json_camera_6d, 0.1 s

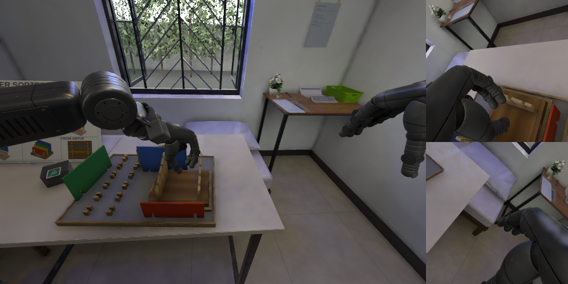R 288 10 292, -3 84 54, -12 -54 83, 96, tips 15 -12 123, 21 106 124, 4 106 125, -13 107 122, -28 104 102. L -73 60 413, 3 83 55, -68 42 -60, 18, tips 15 -30 124, 24 -63 125, 7 -64 125, -10 -41 66, -21 -39 60. Base. Camera 434, 3 -84 -54
{"right": {"position": [0.288, 0.010, 0.292], "rotation": [-0.992, 0.038, -0.123, -0.124, -0.538, 0.834], "gripper": 0.096, "thumb": [0.015, -0.012, 0.123], "index": [0.021, 0.106, 0.124], "middle": [0.004, 0.106, 0.125], "ring": [-0.013, 0.107, 0.122], "little": [-0.028, 0.104, 0.102]}, "left": {"position": [-0.073, 0.060, 0.413], "rotation": [0.729, 0.363, -0.581, -0.685, 0.419, -0.597], "gripper": 0.018, "thumb": [0.015, -0.030, 0.124], "index": [0.024, -0.063, 0.125], "middle": [0.007, -0.064, 0.125], "ring": [-0.010, -0.041, 0.066], "little": [-0.021, -0.039, 0.060]}, "base": [0.000, 0.000, 0.000]}

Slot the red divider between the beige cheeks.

{"right": {"position": [0.289, 0.010, 0.292], "rotation": [-0.992, 0.038, -0.122, -0.123, -0.537, 0.834], "gripper": 0.096, "thumb": [0.015, -0.012, 0.123], "index": [0.021, 0.106, 0.124], "middle": [0.004, 0.106, 0.125], "ring": [-0.013, 0.107, 0.122], "little": [-0.028, 0.104, 0.102]}, "left": {"position": [-0.087, 0.072, 0.392], "rotation": [0.841, 0.289, -0.457, -0.541, 0.482, -0.690], "gripper": 0.018, "thumb": [0.015, -0.030, 0.124], "index": [0.025, -0.063, 0.125], "middle": [0.007, -0.063, 0.125], "ring": [-0.010, -0.041, 0.066], "little": [-0.021, -0.039, 0.059]}, "base": [0.000, 0.000, 0.000]}
